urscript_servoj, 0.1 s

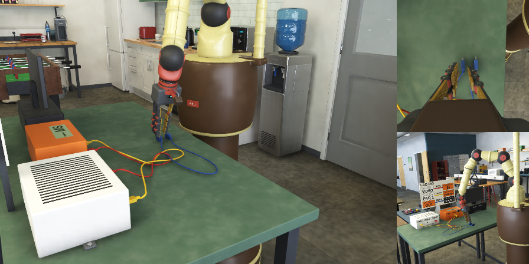R joints -17 26 44 90 -26 34 150, 491 67 54, -10 -29 -95, -94 34 0, 25. Torso joints 402. Base. Camera 1374 848 457, -77 -54 -33, -57 82 1
servoj([-0.2912, 0.4501, 0.7682, 1.5641, -0.4601, 0.5928, 2.6262])
rq_move(207)
set_torso([0.402])
set_base([0.000, 0.000, 0.0000])

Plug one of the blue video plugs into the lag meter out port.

servoj([-0.2876, 0.4522, 0.7682, 1.5621, -0.4617, 0.5919, 2.6243])
set_base([0.000, 0.000, -0.0004])
